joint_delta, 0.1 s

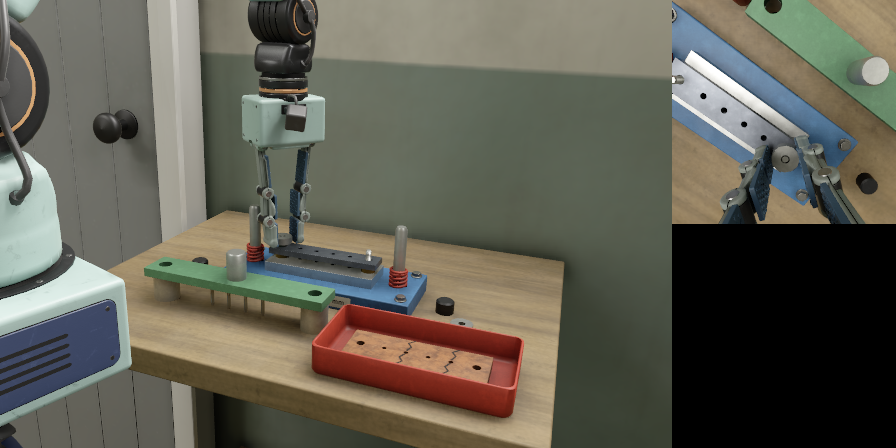R joints -13 24 -6 119 3 37 115, 442 57 81, 0 -1 -100, -94 34 0, 26. Torso joints 383. Base. Camera -135 -499 355, 74 59 -31, 63 -77 3

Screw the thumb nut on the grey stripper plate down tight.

R457503450500536500665474 B500500500
